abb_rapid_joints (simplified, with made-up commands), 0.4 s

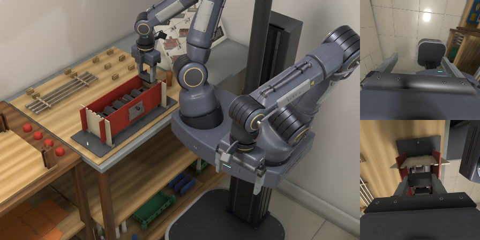R joints 38 -30 -31 138 -29 53 127, 72 -403 158, 0 0 -100, 1 100 0, 54. L joints -11 6 -1 103 -20 76 17, 385 223 276, 0 0 -100, 0 -100 0, 110. Torso joints 528. Base. Camera 1134 625 1178, -59 -48 -64, -64 77 2
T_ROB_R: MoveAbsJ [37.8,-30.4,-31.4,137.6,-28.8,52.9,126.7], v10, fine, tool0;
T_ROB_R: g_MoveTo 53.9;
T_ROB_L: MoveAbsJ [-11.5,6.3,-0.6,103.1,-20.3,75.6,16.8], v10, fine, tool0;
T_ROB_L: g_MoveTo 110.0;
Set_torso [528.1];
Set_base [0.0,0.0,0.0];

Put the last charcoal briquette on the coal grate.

T_ROB_R: MoveAbsJ [35.3,-17.9,-42.7,142.2,-29.0,34.3,123.4], v150, fine, tool0;
T_ROB_R: g_MoveTo 44.0;
